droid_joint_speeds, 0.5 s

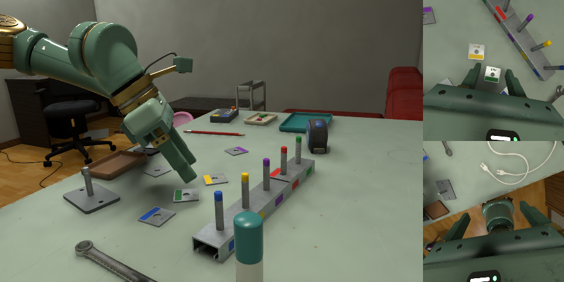R joints 131 19 -90 99 -104 115 -137, 474 -35 209, 0 0 -100, 0 -100 0, 110. L joints 78 33 -53 95 87 -138 -47, 652 273 52, 37 33 -87, 67 -75 0, 54. Torso joints 166. Camera 976 -63 241, -60 74 -31, 79 62 -6

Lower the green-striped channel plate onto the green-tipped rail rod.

[0.00, 0.00, 0.00, 0.00, 0.00, 0.00, 0.00, 0.00, -0.03, 0.00, -0.01, 0.00, -0.06, 0.04, -0.01, 0.51, 0.000]
